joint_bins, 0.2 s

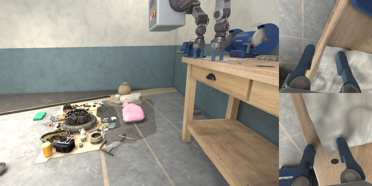R joints 128 -12 21 117 10 -10 -79, 314 -103 896, 0 0 -100, 99 16 0, 40. L joints 107 13 55 120 55 1 111, 285 90 896, 1 0 -100, 99 16 1, 40. Torso joints 529. Base. Camera -245 -980 969, 8 95 -30, 100 -9 -2

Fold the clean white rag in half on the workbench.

128 129 128 128 127 128 128 1 128 127 128 128 129 128 129 2 128 128 128 128
